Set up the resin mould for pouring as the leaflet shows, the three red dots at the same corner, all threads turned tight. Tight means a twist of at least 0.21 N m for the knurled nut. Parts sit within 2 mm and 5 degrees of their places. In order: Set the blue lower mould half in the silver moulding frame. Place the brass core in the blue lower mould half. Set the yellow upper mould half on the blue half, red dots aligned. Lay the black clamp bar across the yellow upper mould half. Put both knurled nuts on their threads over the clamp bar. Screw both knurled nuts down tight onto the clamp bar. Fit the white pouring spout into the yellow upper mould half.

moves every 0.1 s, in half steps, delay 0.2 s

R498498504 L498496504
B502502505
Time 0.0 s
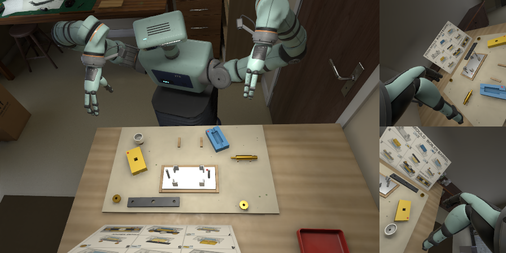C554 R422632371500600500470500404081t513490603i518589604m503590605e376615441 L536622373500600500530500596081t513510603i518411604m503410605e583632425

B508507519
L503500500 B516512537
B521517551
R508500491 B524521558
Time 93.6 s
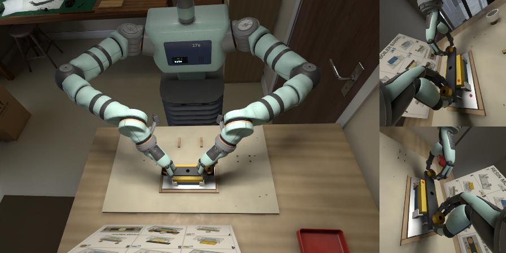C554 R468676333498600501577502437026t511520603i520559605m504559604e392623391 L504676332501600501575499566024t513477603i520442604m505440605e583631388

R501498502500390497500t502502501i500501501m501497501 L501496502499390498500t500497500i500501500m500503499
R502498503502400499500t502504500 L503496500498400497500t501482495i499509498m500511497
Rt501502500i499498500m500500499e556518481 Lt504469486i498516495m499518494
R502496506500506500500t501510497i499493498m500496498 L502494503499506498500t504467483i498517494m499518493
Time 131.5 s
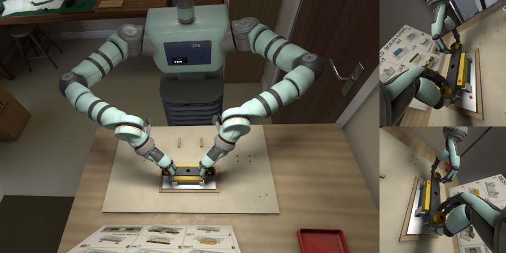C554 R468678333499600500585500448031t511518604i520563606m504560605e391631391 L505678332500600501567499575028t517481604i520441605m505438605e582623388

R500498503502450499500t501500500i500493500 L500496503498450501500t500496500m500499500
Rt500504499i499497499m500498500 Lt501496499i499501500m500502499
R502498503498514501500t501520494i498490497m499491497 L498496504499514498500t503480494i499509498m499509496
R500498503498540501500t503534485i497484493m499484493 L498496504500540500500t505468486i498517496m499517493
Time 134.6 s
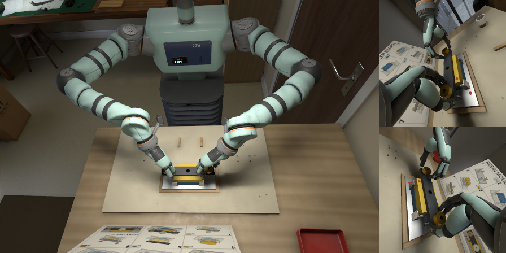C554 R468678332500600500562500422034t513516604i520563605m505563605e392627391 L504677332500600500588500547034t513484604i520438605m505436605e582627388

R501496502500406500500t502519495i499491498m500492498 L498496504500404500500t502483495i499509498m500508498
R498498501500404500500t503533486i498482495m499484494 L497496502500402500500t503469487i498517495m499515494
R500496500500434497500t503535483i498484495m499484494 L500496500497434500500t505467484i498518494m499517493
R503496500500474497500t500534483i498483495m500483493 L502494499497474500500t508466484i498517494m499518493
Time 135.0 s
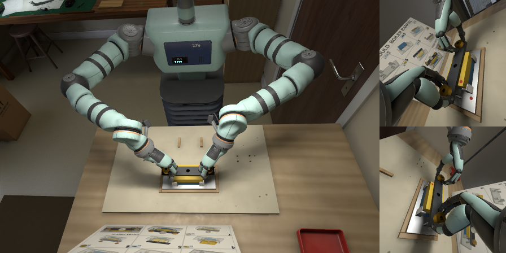C554 R468678333499600500592501461023t515522604i520557604m505557604e393634390 L504678332500600501555499584022t513476603i520442605m505441604e580618388

R504496502500494500500t497532484i498483494 Lt510466483i498517494m500519493
Lt511465482m500518493
Rt495533483
hold
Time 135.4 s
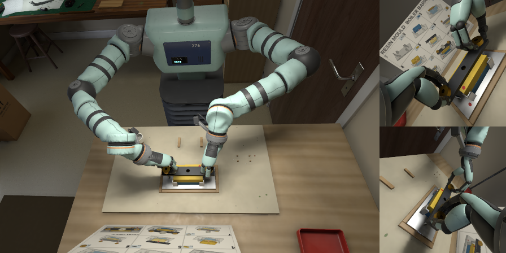C554 R468678333501600500599499489017t521526603i519555604m505555604e397637388 L504678332499600500528500596019t508475603i520446604m505443604e576615387

hold
R502496503500510500500 Lt512465481m498518492
R502496503500524500500t494534482i499484494
R501496502498530501500
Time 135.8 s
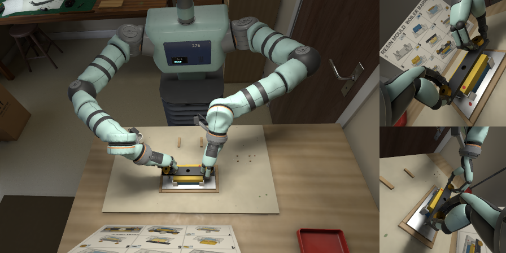C554 R468678332500600500599500488017t520525604i519555604m505555604e398637388 L504677332500600500528500596018t509475603i521446604m506442605e576615387

R503496500500532500500
R503498500500532500500t495534482i498485495
R503498500500532500500
R502498499500532500500e494478505
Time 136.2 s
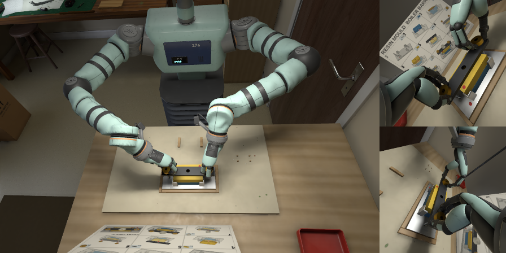C554 R468677333500600500594500465018t516524604i520554604m506556604e394635389 L504677332500600500528500596018t510475603i521445605m504443605e576615387

R502498499500532500500t500535482i497488495m498482492 Lt511465481i496518493
R502498499500532500500
R500498497498532501500
R499498496498522501500t506534483i498489496m499481491
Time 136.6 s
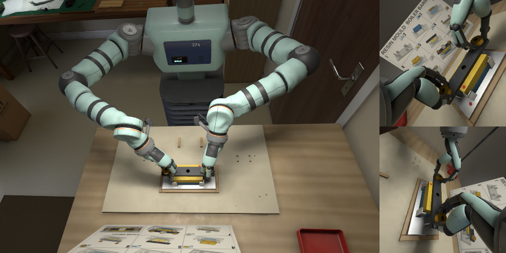C554 R469677333500600501583500444018t510524603i520552604m505557604e392630391 L504677332500600500528500596018t511474603i521445605m504443605e576615387

hold
Rt509535482
R496498495500502500500
Rt510535482 Lt510466482i496520492
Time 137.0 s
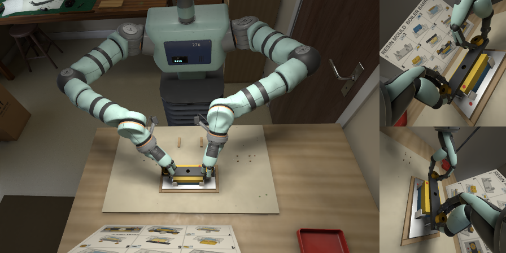C554 R469677333500600500575500434018t507524603i520551604m504557605e392628391 L504677332500600500528500596018t513474603i521444605m504442605e576615387

L500498503500500500500
L500498503500510500500
Rt511535482 L500498503500524500500
R498498497 L498498501500532500500
L497498502500532500500t505467482
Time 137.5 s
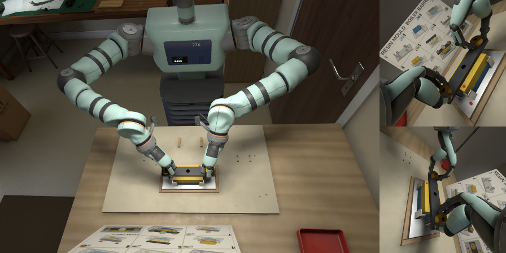C554 R469677333500600500575500434018t508524603i520551604m504557605e392628391 L504677332500600500531500595018t515474603i521443605m503443605e577615387

L497498502500532500500
L497496502500532500500
L495496504500534500500t501467482
Rt511536481i498489496 L495496504500534500500
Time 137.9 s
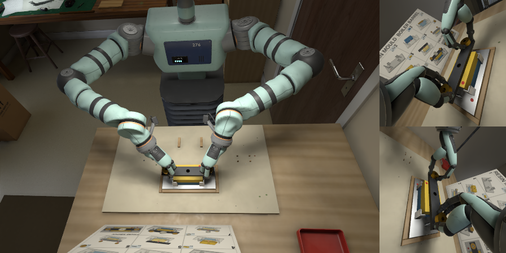C554 R469677333500600500575500434018t509524604i520552604m504557604e392628391 L505677332500600500553500585017t519474603i520443605m503445604e580618388

L494496505501534502500t497467482m502513493
L495496504501532502500
L495496507498522501500
Lt495466482m500513494
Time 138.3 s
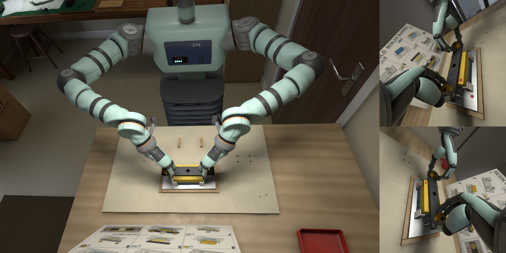C554 R469678333500600501575501434018t515524604i520552604m503555604e392628391 L505678332500600500572500569017t521474603i519443605m503447604e582621388

hold
Rt503536481i497488495
R497498502500500500500 L498496501500500500500
Lt496467482m501514493
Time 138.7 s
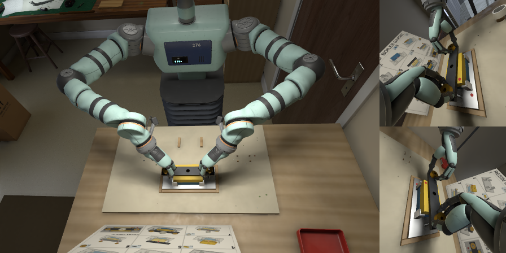C554 R469678333500600501575501434017t517524604i520552604m503555604e392628391 L505677332499600500578501562017t520474603i520443605m504446604e583623388

R498496501t502535482
L498498504
R500498503500500500500 L500498503500500500500t495466482
hold
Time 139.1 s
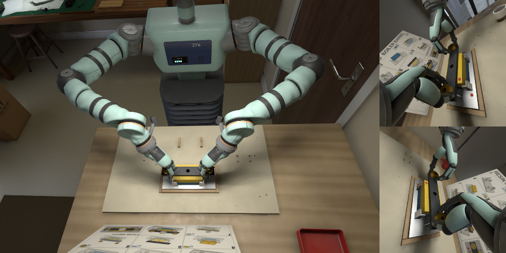C554 R469678333500600501575501434017t516525604i519553604m503555604e392628391 L505677332499600500578501562018t519474603i520443605m504445604e583623388

hold
L498496501t495466482
Rt502533482i499486495
R497496500500500500500t500520493i500492498m501489496 L498496501500500500500t497480492i498512496m500509496
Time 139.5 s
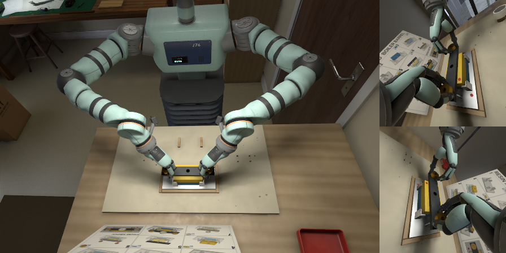C554 R469678333500600501575501434017t516525604i518553604m503556604e392628391 L505678332499600500578501563018t517475604i520443605m505445604e583623388

R498496497500498500500t500502500i500499500m500499500 L495496504500498500500t501498500i500501500m500501500
R498496497498492501500t500499500i499501500m500501500 L495496504502494499500t502501500i500499500m500499500
R499496498497488500500t500500499i499502500m500502500 L497496502500488500500t502501500i500498500
R497498500499470498500t499500499i499502500m500502500 L498496504500468500500i500498500m500499500
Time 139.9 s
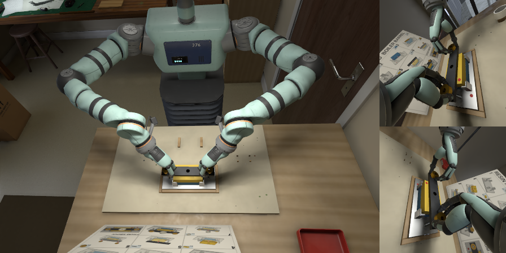C554 R469678333500600501576501435019t516523604i520554605m503556604e392628391 L504677332499600500577501563020t515476604i520443605m504444605e582623388

R498498501500438500500t499500499i500502500m500503500 L498498504502436499500t501501499i500497500m500498500
R498498501500424500500t498498500i500504500 L497498502499426498500t499505500i500496500m500496500
R498498501500438500500i500503500m500501500 L498496501499440498500t497505500m501495500
R501496502500462500500t499499500i500501500m500499500 L500496503500462500500i499500500m501497500
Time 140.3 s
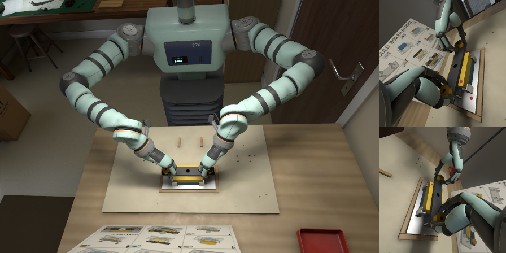C554 R469678333499600500591501458025t517520604i519556605m503558604e393632390 L504678332500600501557499582025t517478604i520441605m504441605e580618388

R502496503500482500500t499498500i500499500m500499500 L502496503500482500500i500501500m501500500
Rt499498500i500499500m501500500 Lt498500501i500501500m500502500
hold
Rt498504501i501498501m502497501 Lt499496500i500505500m500504500
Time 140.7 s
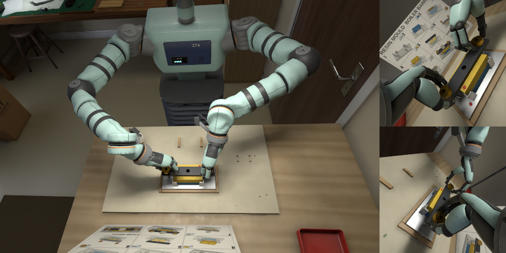C554 R468678332500600500599500488028t515519604i519559605m503559604e398636388 L504678332499600501529500596032t514482604i520438605m505437605e576615387

Rt498510501i501497501m502497501 Lt500495500i500510500m500509500
Ri501497500m501496500 Lt500495500i500505500m500505500
Rt499498500i501494500m501495500 Lt500496500i500500499m500499500
Rt500508498i500495499m500497499 Lt500495499i499505499m500503499
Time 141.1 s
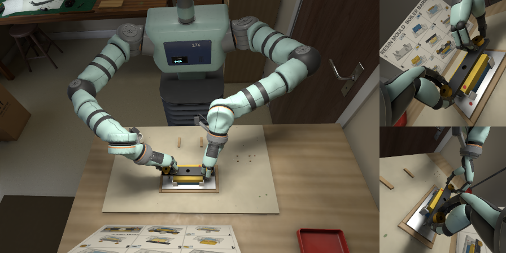C554 R468678332500600500599500489026t514519604i519557605m504558605e398636388 L504677332500600501528500596027t513481605i520441605m505440605e576615387

Rt502524491i498488496m500490496 Lt502480493i498513496m500512495
Rt504538482i497483493m499485492 Lt504468485i497520493m499519492
Rt505542478i497481492m499483491 Lt504464481i497522491m499521490
Rm499482491 Lt504464481i497522491
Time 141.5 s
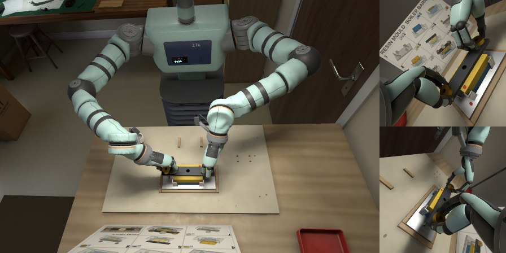C554 R469678332500600500599500489022t513520605i520554606m506555605e398636388 L504677332500600501528500596022t513477604i520444605m505442605e576615387

hold
Rt506539480 Li493520492
Rt505537481i496483493m497484492 Lt503466482i491514494m497520491
Rt505535484i496484494m497485493 Lt503468485i491513495m497517493
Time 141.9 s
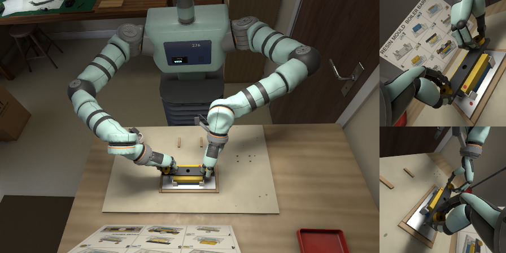C554 R468678332500600500599500489019t513523605i521554605m507555605e398636388 L504677332500600501528500596016t514476604i527450604m507444605e576615387

Rt504531487i497486495m498487495 L501496502497508500500t504471487i493512495
L503496500498522501500t505473488i495514495
Rt505530487 L506496501500532500500m502517493
Rt505530488 L506496501500536500500
